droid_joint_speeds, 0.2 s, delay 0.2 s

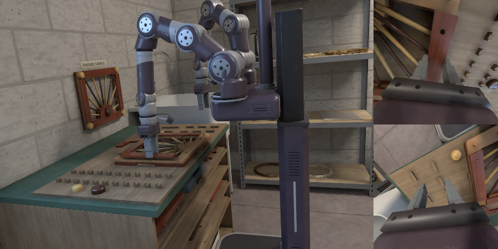R joints 32 5 40 117 -1 18 -14, 286 -329 156, -1 0 -100, 29 96 0, 47. L joints -7 47 8 118 -18 7 23, 393 154 62, 0 4 -100, 3 100 4, 39. Torso joints 698. Base. Camera -120 1217 435, 31 -92 -22, -95 -29 -10

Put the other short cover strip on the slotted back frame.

[0.00, 0.00, 0.00, 0.00, 0.00, 0.00, 0.00, 0.50, 0.00, 0.00, 0.02, -0.01, -0.04, -0.01, 0.04, 1.00, 0.000, 0.000, 0.000, 0.00]
